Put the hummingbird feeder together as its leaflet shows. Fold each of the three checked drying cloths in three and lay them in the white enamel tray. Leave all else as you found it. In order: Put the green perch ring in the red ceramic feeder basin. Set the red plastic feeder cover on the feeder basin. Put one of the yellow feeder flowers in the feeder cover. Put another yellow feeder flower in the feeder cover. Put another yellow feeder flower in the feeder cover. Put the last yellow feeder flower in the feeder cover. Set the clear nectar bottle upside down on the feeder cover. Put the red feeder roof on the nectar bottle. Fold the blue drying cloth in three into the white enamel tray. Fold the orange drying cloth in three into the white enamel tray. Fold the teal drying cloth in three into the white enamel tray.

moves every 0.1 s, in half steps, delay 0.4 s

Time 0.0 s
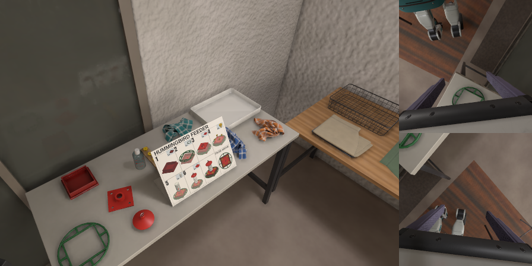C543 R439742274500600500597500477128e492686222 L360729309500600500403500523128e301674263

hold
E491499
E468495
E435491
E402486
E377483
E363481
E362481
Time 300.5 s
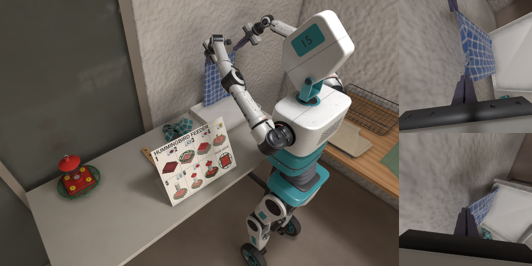C543 R559685641441576526550560438002e656650577 L515687606486576564550561438002e539650491

R513516485 L513514485
R513516485497500500500 L513516485498500499500e491482482
R511518483 L511518483e493484484
R512518486498500499500e520496498 L513518485e492488485
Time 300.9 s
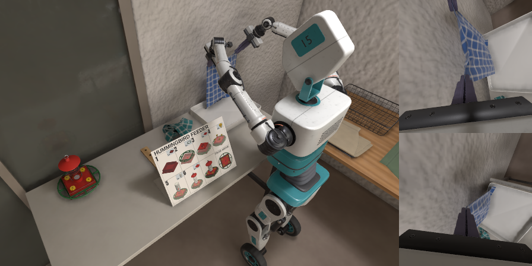C543 R562688638442578525551559437002e660650578 L518691603487578562551558437002e536648488

R512518486 L512518486498500499500e490492487
R512518486 L510516488e495490488
R512518486 L512520486e492492488
R510518488498500499500 L512520486e492492488
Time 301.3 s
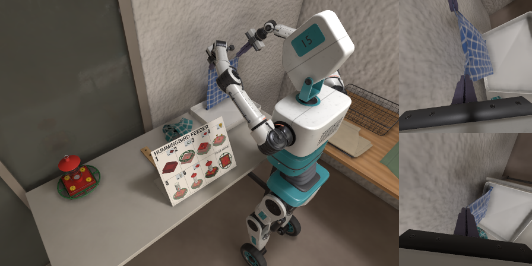C543 R565692635442578524551558436002e665650578 L521695600488578561552558437002e533644484

R509518487 L510518485498502499500e495492488
R510518485 L512518486e496494489
R512518486 L512518486
R512518486 L512518486
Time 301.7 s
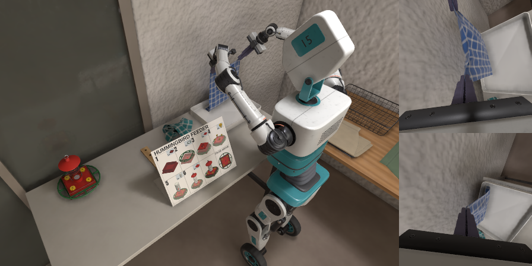C543 R567696632443578524551557436002e670650578 L523699597488579561552557436002e531642481

R512518486498498499500 L512518486
R510518488 L510518488498500499500
R510518488 L509518487
R510518488 L512518486
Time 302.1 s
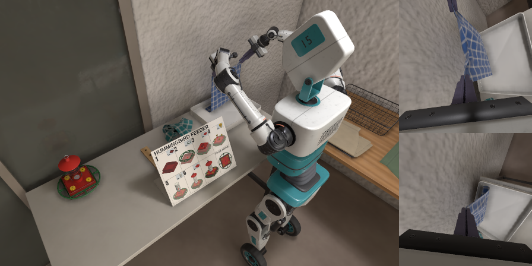C543 R569700629443579524552557436002e674650578 L526703594489579560552556436002e530641479

R512518486 L512518486
R512518486498500499500 L512518486
R512518486 L510518488498500499500
R510518485 L510518485
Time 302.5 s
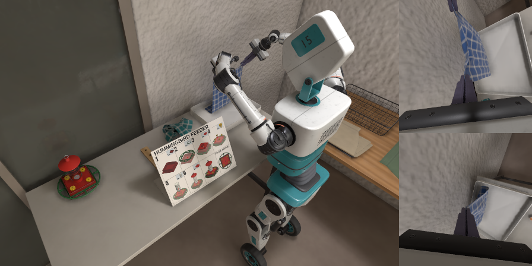C543 R572704626443579523552556436002e677651578 L528707591489579560552556435002e530639477

R510520488 L510518485e494498495
R510518488 L512518486e491502495
R512518486498500499500 L512520486e491506498
R512520486 L512520486e493504496
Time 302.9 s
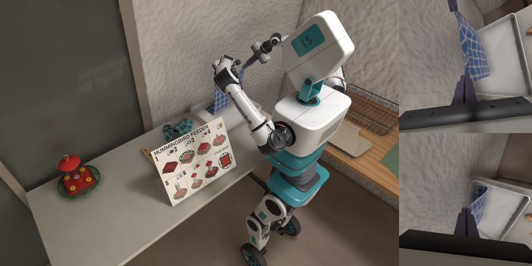C543 R574708623444580522553555435002e680652578 L530711588490580559553555435002e530638476

R510518488 L510518488498500499500e493504496
R509514489 L509514489e493506496
R506510492 L505510494e493506496
L503506497e496504499
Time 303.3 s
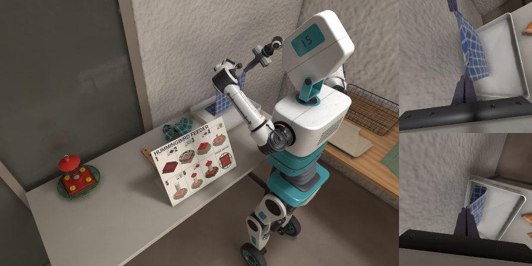C543 R576712620444580522553555435002e684653578 L533715585490580559553555435002e528638474

Le497502500
hold
hold
hold
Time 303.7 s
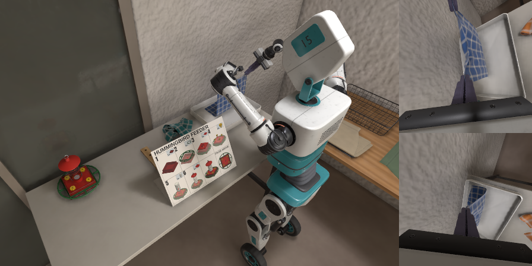C543 R578715618444580522553555435002e686654577 L534718583490580559553554435002e526639474

R500500500495500496500
R500502500489500491500
R499502502485500487500 L500500500
R499502502483500486500
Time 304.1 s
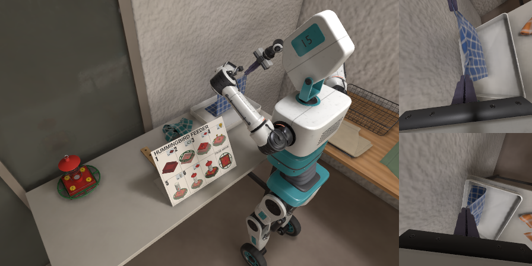C543 R578715618444580522553555435002e686654577 L534718583490580559553554435002e526639474

R500500500482500484500
R501500498482500484500
R500500500482500484500
R500500500480502483500
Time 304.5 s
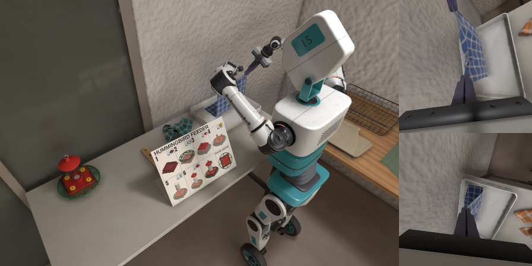C543 R578715619450585515556545431002e682654578 L534718583490580559553554435002e526639474

R500500500480502483500
R500500500482500484500
R500500500485500487500
R500498500489500491500
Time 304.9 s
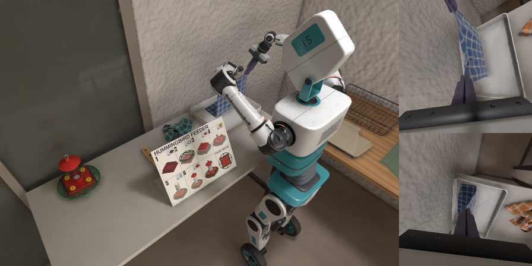C543 R578715619461592502561528425002e671653579 L534718583490580559553554435002e526639474

R500500500495500493500
hold
hold
hold
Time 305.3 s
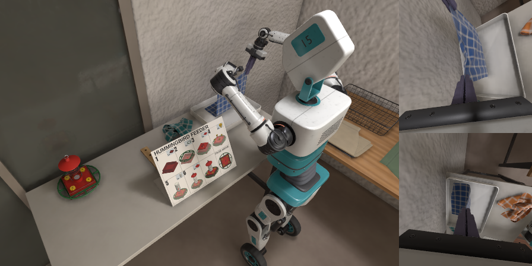C543 R578715618470595490562511422002e659654579 L534718583490580559553554435002e526639474

hold
hold
hold
hold
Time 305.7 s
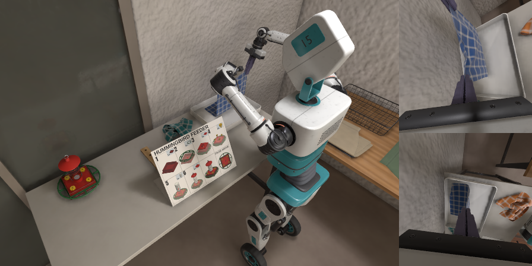C543 R578715618472595489563509422002e655655579 L534718583490580559553554435002e526639474

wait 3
R503500497497500500500 L503500497
R506500492 L504500495
R509500489 L505500494
R510500488 L508500491498500499500
R512500486498500499500 L508498491
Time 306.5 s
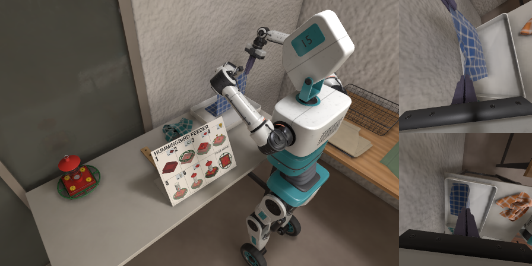C543 R578715618472595489562509422002e656655579 L534718583490580559553554435002e526639474

R510500485e513490498 L508498491497500497500
R510500488497500497500 L508500491
R510498488 L508500491498500499500
R512500486 L509500489498500499500
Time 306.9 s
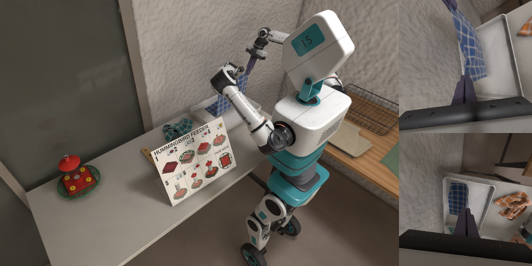C543 R580715616472595488562508422002e659654579 L536718581490581558553554435002e526638473

R512500486 L509500489
R512500486498498499500 L508500491498500499500
R510500488 L508500491497500497500
R508500488498500499500 L506500492
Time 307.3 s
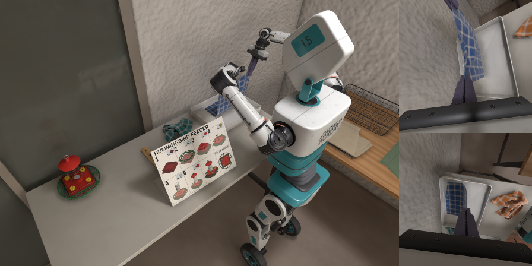C543 R582715613473595486563506422002e661653579 L537718580491581557554552434002e526638472

R508500491 L505500494
R504500495498500499500
hold
hold
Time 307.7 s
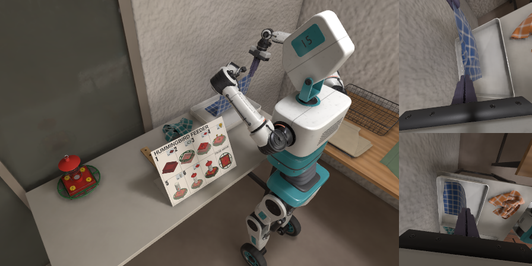C543 R584715611474595486563506423002e665652579 L539718577492582556555550433002e526637471

hold
hold
hold
hold
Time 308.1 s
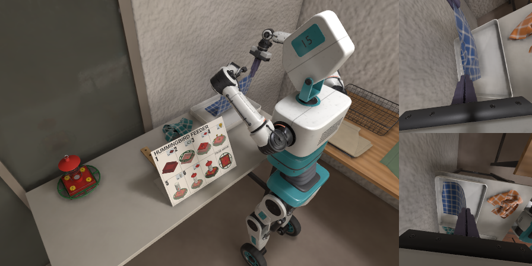C543 R585715609474596485563505422002e666652579 L540718577493583556555550433002e526636470

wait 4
R497496503503500503500 L497496503
R492490509506500505500 L494492508
R489484517509500508500 L490486512
R485480521512500510500 L486482514
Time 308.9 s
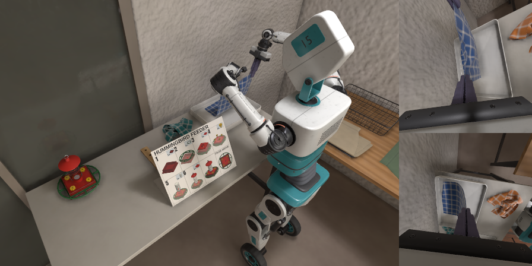C543 R585715609474596485563505422002e666652579 L540718577493583556555550433002e526637471

R483478520514500512500 L486480517
R482478521514500512500 L484478518
R483480523514500512500 L484478518
R483480523514500512500 L486480517
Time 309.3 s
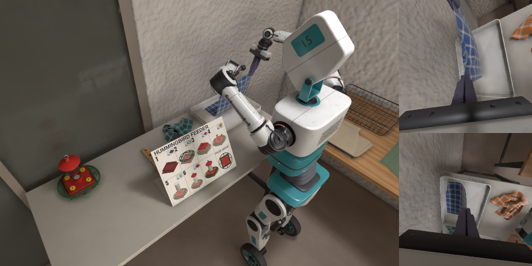C543 R583712612470595490562512423002e667652579 L538715579493583556555550433002e526637471

R482478521514500512500 L486480517
R482476521514500512500 L486480517
R483478523515500510500 L484478518
R483478523514500512500e510490495 L484480518
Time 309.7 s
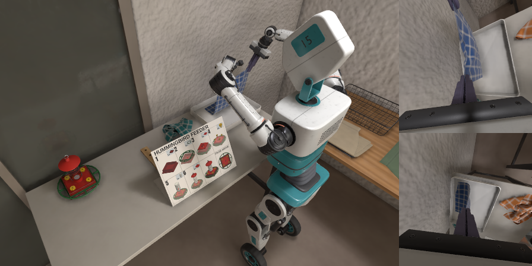C543 R580708617462593500561525425002e669651578 L535711582493583556555550433002e525639472

R482478521515502513500 L486480517
R485476521514502512500 L486480517
R486478520512500510500 L484478518502500501500
R483476520511500509500 L484478518
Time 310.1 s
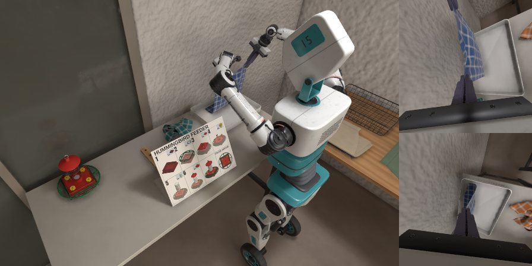C543 R576703621455589510559538428002e671650578 L531706586493583556555550433002e526641474

R483478520509500508500 L484478518503500503500
R484476518508500506500 L486476517506500505500
R486478517506500505500 L486476517506500505500
R486476517505500504500 L484476518506500505500
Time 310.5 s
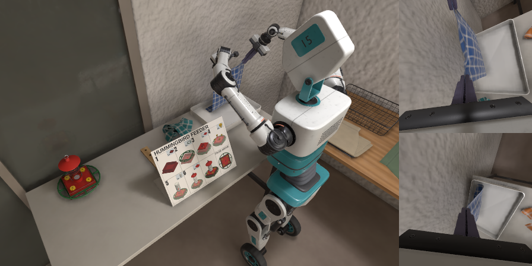C543 R573698626448583518555549432002e673649577 L528702590492582556555550433002e527643477

R484476518505500504500 L484476518506500505500
R484478518506500505500 L484476518506500505500
R487478518506500505500 L487476518506500505500
R487476518507500504500 L487476518506500505500
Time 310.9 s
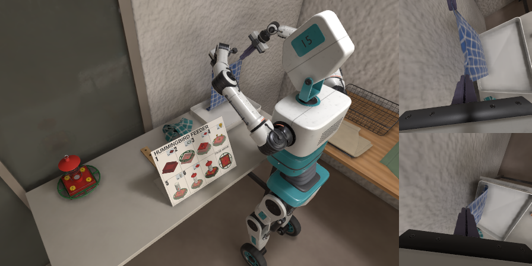C543 R569693630444580522552555435002e672648577 L525696594490580559553554435002e528643479

R486476517506500505500 L484476518506500505500
R484476515506500505500 L484476518506500505500
R484476518506500505500 L484476518506500505500
R486478520506502505500 L484478518506500505500
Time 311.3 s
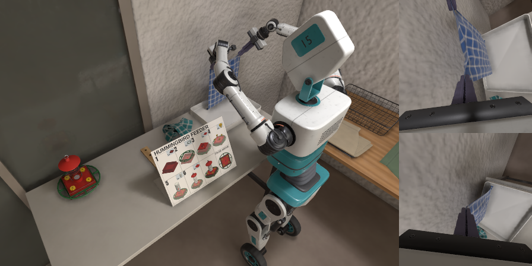C543 R566688634442577525551559437002e668648577 L522691598487577562551559437002e530643481

R483486520506500505500 L483486520506500505500
R481496523506500505500 L482494524506500505500
R481502526506500505500 L481500526506500505500
R481502526506500505500 L479502524506500505500
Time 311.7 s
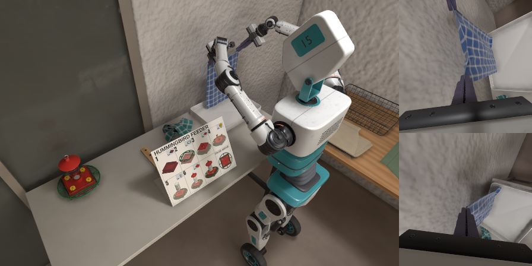C543 R563683638439574528549563440002e665647577 L519686602485574565549563440002e532644483

R484502518506500505500 L484502518506500505500
R488500514 L488500514
L494500508
hold
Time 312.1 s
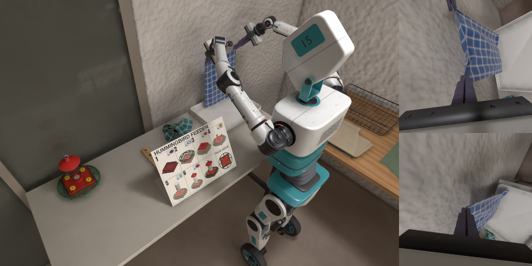C543 R559682643437571531547567443002e661649577 L515685607482571568546567442002e534647486

R500500500 L500500500502498501500
hold
L498498499500500500500
L500500500
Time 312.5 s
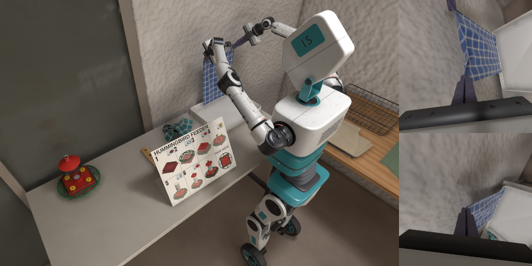C543 R557682645435569533545569444002e659650578 L513685609481569570545569444002e535650488

hold
hold
hold
hold
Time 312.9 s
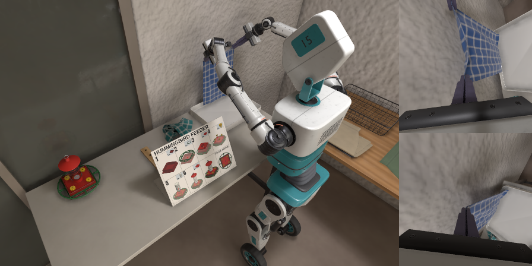C543 R557682645435569533545569444002e659650578 L512685609481569570545569444002e535649488

hold
hold
hold
hold
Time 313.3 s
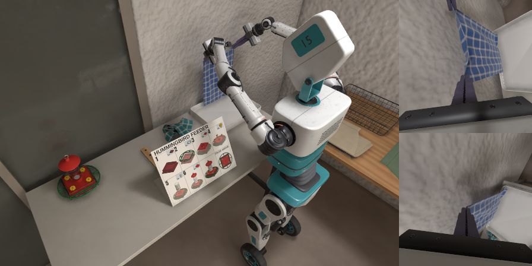C543 R557682645435569533545569444002e659650578 L513685609481569570545569444002e535650488

hold
hold
hold
hold
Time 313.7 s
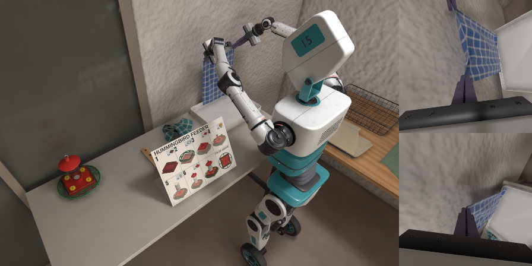C543 R557682645435569533545569444002e659650578 L513685609481569570545569444002e535650488

hold
hold
hold
hold
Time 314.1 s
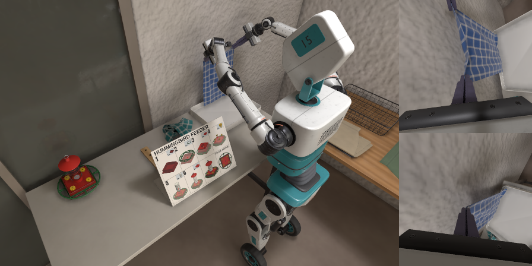C543 R557682645435569533545569444002e659650578 L513685609481569570545569444002e535650488

hold
hold
hold
hold
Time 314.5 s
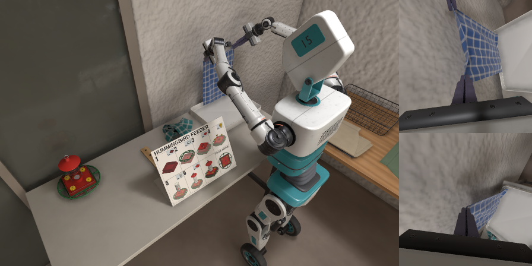C543 R557682645435569533545569444002e659650578 L513685609481569570545569444002e535650488

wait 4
R501504498 L501504498
R503510497 L503510497498500499500
R505514494498500499500 L505514494
R508514491497500497500 L508516491497500497500
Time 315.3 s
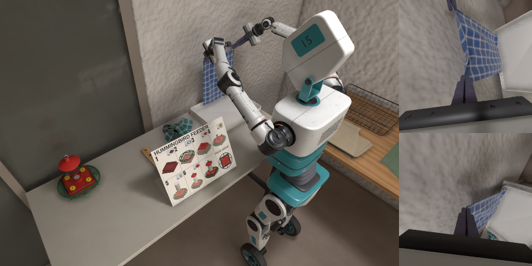C543 R557682645435569533545569444002e659650578 L513685609481569570545569444002e535650488

R510510488495500496500 L509510487495500496500
R513506485494500495500 L511506483494500495500
R516504482492500494500 L516504482494500495500
R516502482494500495500 L516502482495500496500
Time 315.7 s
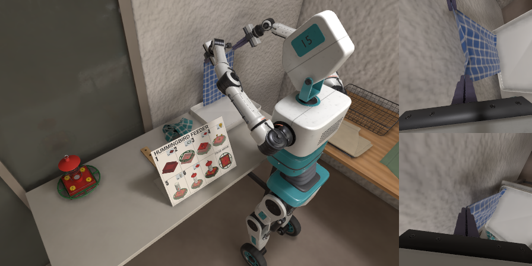C543 R558684644436570532546569443002e660651578 L514688608481570569546569443002e534649488

R514502483494500495500 L514500483495500496500e499482486
R514500483492500494500 L514500483
R513502482491500492500 L514502483497502497500
R513502482491500492500 L513502482497502497500
